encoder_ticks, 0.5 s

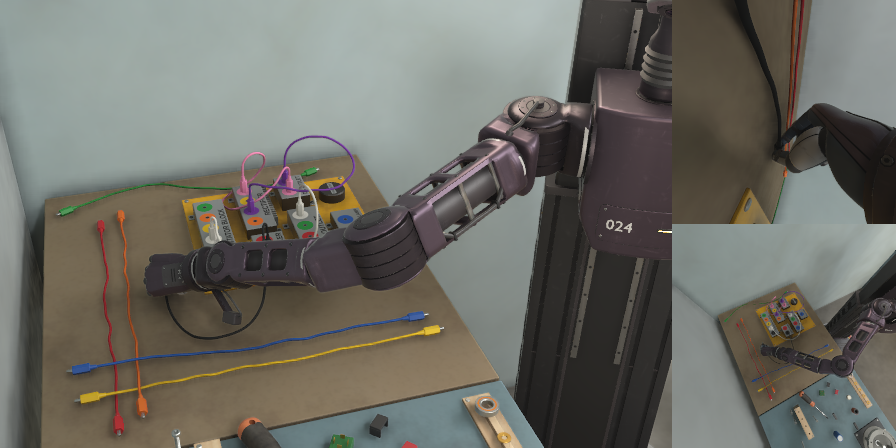R joints 82 28 117 82 -48 -5 -104, 196 -712 6, -69 -38 -61, 46 -89 3, 0, tips 12 31 104, 13 50 106, 6 37 56, -8 34 50, -17 34 45. Torso joints 571. Base. Camera 1180 -175 829, -81 -21 -55, -24 97 -1
2985,2365,3377,2975,1504,1989,869,0,12,31,104,13,50,106,6,37,56,-8,34,50,-17,34,45,571,0,0,2048

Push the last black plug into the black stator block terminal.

3178,2425,3422,2983,1421,2103,821,0,13,41,100,16,34,101,6,37,53,-8,35,48,-18,35,43,571,0,0,2048
